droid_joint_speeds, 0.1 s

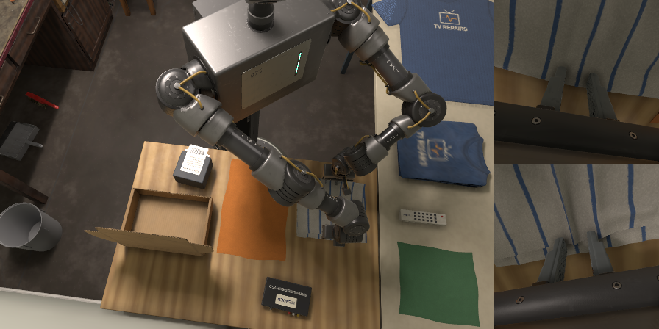R joints 70 -20 -131 27 -55 28 7, 547 27 21, -13 9 -99, 60 80 0, 28. L joints 69 20 -114 104 -64 -27 135, 382 150 22, 0 0 -100, -60 -80 0, 28. Torso joints 844. Base. Camera 592 -382 1295, -32 21 -92, 53 85 1

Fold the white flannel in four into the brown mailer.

[-0.16, -0.22, -0.66, -0.47, 0.24, 0.62, 0.22, 1.00, -0.05, -0.02, 0.00, -0.09, 0.04, 0.01, -0.02, 1.00, -0.001, 0.000, 0.000, 0.00]
